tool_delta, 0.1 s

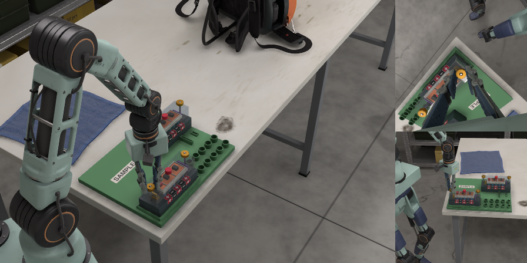R -129 1080 1020, 0 100 0, -92 0 -38, 22. Base. Camera 2066, 0 66 75, 100 0 0

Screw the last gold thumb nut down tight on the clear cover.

R500500500500500551491 B500500500
